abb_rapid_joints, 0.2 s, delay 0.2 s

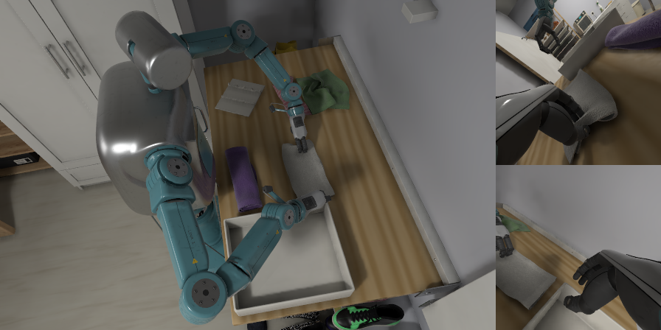R joints 57 86 -71 131 44 -32 64, 436 -272 947, 12 33 -94, 98 12 16, 34, tips 15 22 124, 21 72 125, 4 72 125. L joints 87 25 -123 75 -15 24 80, 492 43 797, 6 -21 -98, -2 98 -21, 16, tips 16 -33 123, 21 -63 125, 4 -64 125. Torso joints 308. Base. Camera 252 -715 1915, 2 55 -84, 98 -19 -11
T_ROB_R: MoveAbsJ [57.4,85.6,-71.2,130.7,43.9,-32.2,63.5], vmax, fine, tool0;
T_ROB_R: g_MoveTo 34.5;
T_ROB_R: Set_thumb [14.9,22.2,124.4];
T_ROB_R: Set_index [21.2,71.7,125.2];
T_ROB_R: Set_middle [4.0,71.5,125.0];
T_ROB_L: MoveAbsJ [86.9,24.6,-123.4,75.2,-15.4,24.4,80.3], vmax, fine, tool0;
T_ROB_L: g_MoveTo 16.0;
T_ROB_L: Set_thumb [15.7,-32.7,123.2];
T_ROB_L: Set_index [20.9,-63.2,124.9];
T_ROB_L: Set_middle [4.0,-64.2,125.0];
Set_torso [308.3];
Set_base [0.0,0.0,0.0];

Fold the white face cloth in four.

T_ROB_R: Set_thumb [15.1,22.1,124.3];
T_ROB_R: Set_index [21.2,71.3,125.1];
T_ROB_R: Set_middle [4.0,71.6,125.0];
T_ROB_L: MoveAbsJ [86.6,24.2,-123.4,74.8,-15.4,24.4,80.3], vmax, fine, tool0;
T_ROB_L: g_MoveTo 0.0;
T_ROB_L: Set_thumb [16.6,-45.9,119.6];
T_ROB_L: Set_index [20.9,-54.5,122.8];
T_ROB_L: Set_middle [3.9,-57.7,123.5];
Set_base [-0.1,0.0,0.0];
